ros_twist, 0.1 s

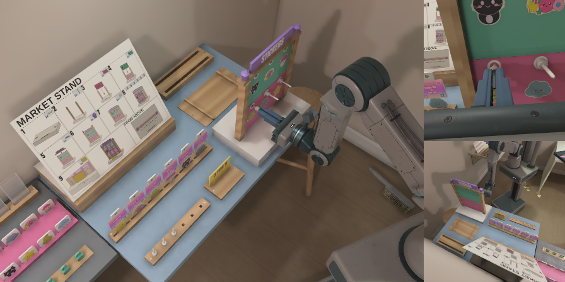R 643 163 162, 89 45 -1, 45 -89 0, 4. Base. Camera -56 643 1218, 52 -23 -83, -40 -92 1

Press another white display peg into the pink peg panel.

twist: {linear: {x: 0.012, y: 0.007, z: 0.001}, angular: {x: 0.00, y: 0.00, z: 0.00}}
gripper: {position: 0.000}
cmd_vel: {linear: {x: 0.000, y: 0.000}, angular: {z: 0.00}}
